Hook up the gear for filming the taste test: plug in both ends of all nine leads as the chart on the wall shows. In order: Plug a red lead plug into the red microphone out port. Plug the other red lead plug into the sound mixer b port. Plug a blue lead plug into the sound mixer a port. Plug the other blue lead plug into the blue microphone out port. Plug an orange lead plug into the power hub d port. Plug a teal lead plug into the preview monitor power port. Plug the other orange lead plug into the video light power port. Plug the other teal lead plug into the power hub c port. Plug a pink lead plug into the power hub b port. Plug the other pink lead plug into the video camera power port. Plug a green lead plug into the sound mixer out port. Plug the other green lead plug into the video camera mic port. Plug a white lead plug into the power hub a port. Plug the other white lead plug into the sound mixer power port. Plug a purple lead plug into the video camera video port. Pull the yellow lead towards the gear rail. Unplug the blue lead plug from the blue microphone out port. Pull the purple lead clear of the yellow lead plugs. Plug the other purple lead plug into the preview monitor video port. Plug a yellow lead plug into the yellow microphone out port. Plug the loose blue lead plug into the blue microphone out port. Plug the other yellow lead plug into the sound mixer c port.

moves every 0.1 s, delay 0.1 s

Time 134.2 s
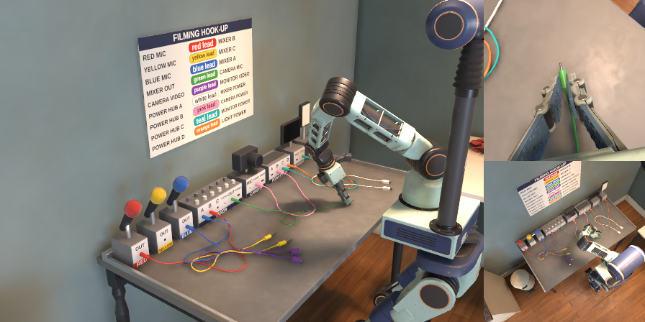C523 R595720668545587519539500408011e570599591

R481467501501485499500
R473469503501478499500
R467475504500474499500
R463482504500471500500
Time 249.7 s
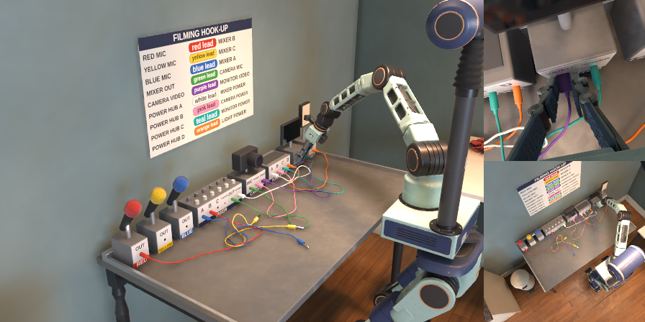C523 R563714759460586532561499579020e629607673

hold
hold
R500499499500500500500
hold
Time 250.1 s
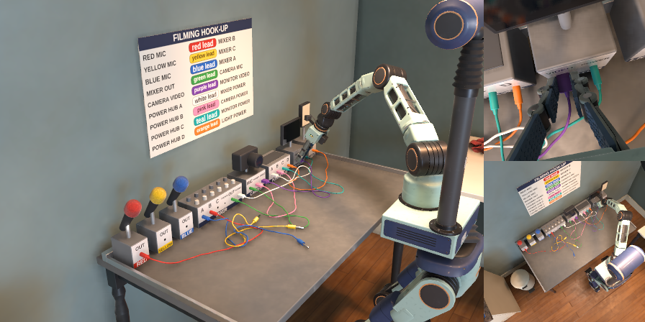C523 R564714759460586532562499579020e629607673

hold
hold
R500500500
hold
hold
hold
R500500500500500500512
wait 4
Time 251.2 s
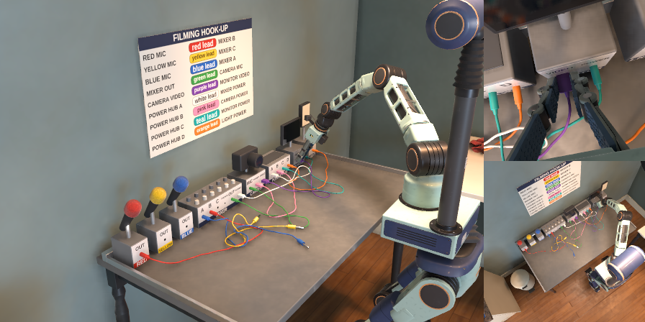C523 R564714759460586532562499579020e629607673

hold
hold
hold
hold
R501495498
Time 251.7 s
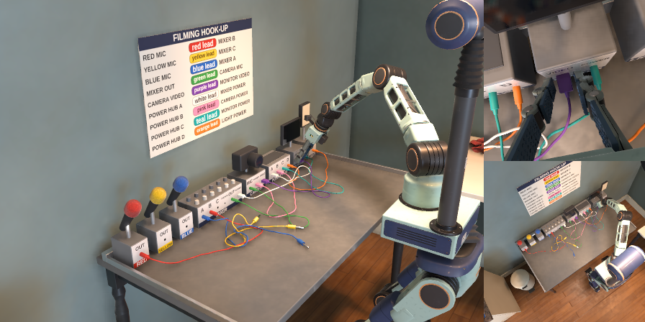C523 R563714759460586532562499579032e629607673

R503488495500501500500
R500481483500505500500
R493478470499509499500
R484482458498513498500
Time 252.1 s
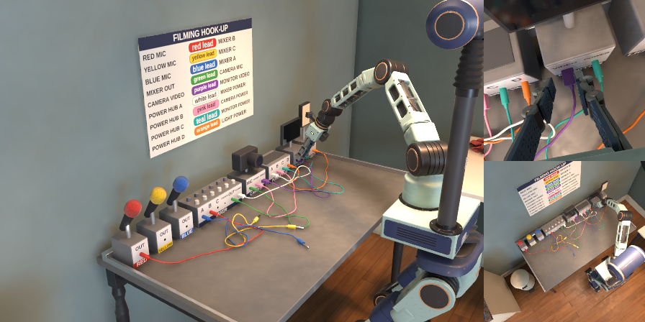C523 R563707752462586534567499574032e627598666

R479489452497516497500
R476495449496518496500
R475497449496518496500
R474497449496518496500
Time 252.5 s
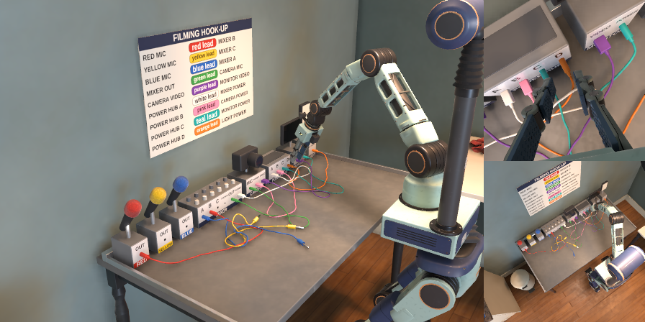C523 R553704731475589538583500556032e607587647

R475498449496518497500
R474499449497518498500
R474500449498518498500
R474500449500518499500
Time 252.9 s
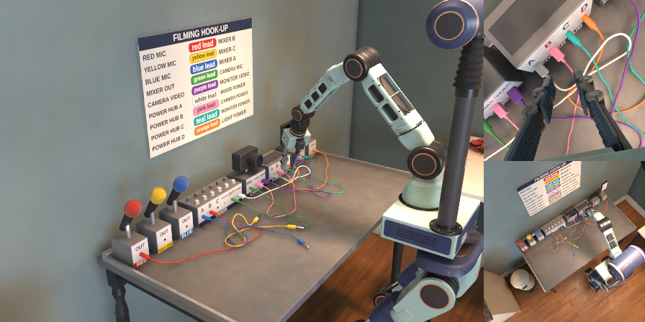C523 R542703709487591538595500532032e590585626

R475501448501518499500
R475501448503518500500
R474501448504518500500
R474501447506518500500
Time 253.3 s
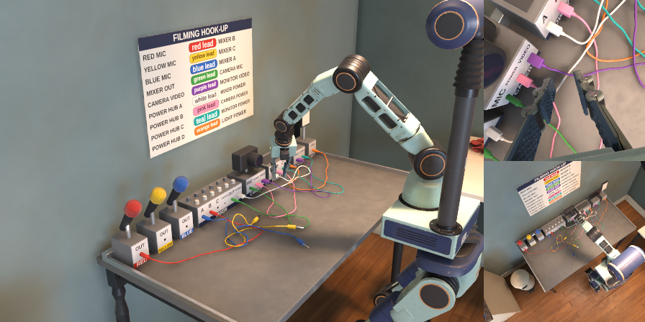C523 R531704686498590543600500505032e578589602

R474502449507517500500
R475504449508517499500
R474505448509517499500
R474507448510517498500
